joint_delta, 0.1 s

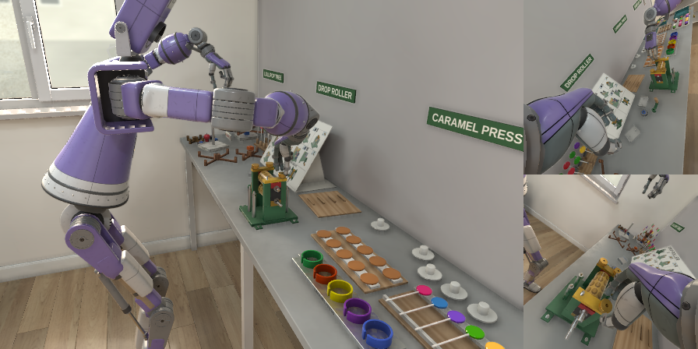R joints 111 53 -101 89 125 -60 -67, 492 -177 189, 0 0 -100, -1 100 0, 34, tips 15 22 124, 24 71 126, 6 71 125, -10 40 66. L joints 128 86 -81 106 109 -80 -16, 419 351 395, 0 0 -100, -77 64 0, 34, tips 15 -22 124, 24 -71 125, 6 -71 125, -10 -40 66. Torso joints 474. Base. Camera 42 -1222 592, 32 88 -35, 94 -34 1

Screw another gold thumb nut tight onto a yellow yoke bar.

R468393546346529273215499t500500500i500499500r500500500 L500501500500500500500500t500500500i500500500m500499500r500500499 B500500500
